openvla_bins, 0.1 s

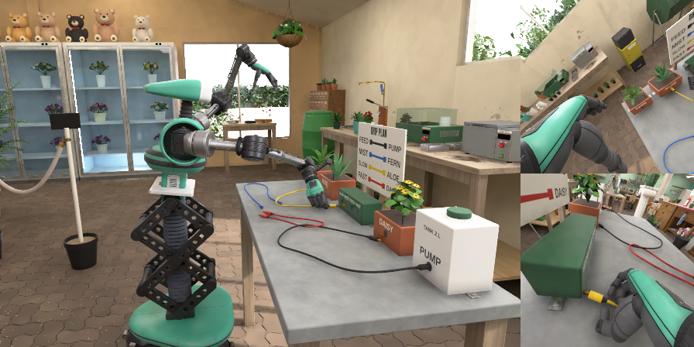R 289 150 1560, 44 89 10, -15 19 -97, 13, tips 18 27 106, 17 67 108, 6 43 74, -10 40 66, -22 39 60. L 21 -442 1894, 2 98 21, -99 5 -14, 96, tips 15 12 123, 21 -106 124, 4 -106 125, -13 -107 122, -28 -104 102. Base. Camera 1324, -2 -98 -21

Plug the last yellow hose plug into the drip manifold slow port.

128 128 128 128 128 128 17 128 128 128 128 128 128 128 128 128 128 128 128 128 128 128 128 128 128 128 128 128 255 128 128 128 128 128 128 128 128 128 128 128 128 128 128 128 128 128 128
